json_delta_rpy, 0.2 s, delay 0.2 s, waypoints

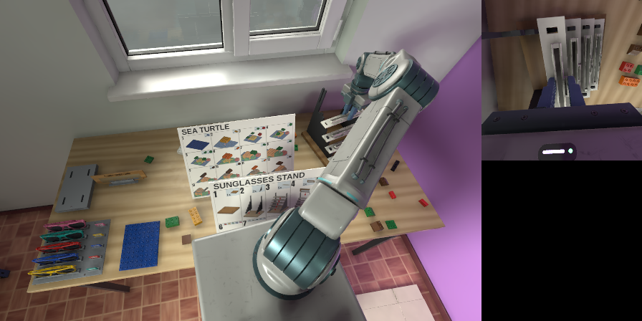R 534 -461 172, -8 -1 -100, -98 -17 8, 20. Base. Head -14 57. Camera -9 132 871, 52 -13 -84, -25 -97 0

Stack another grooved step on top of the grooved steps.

{"arm": {"position": {"x": 4.4, "y": 0.9, "z": -6.0}, "grip": 0.00}}
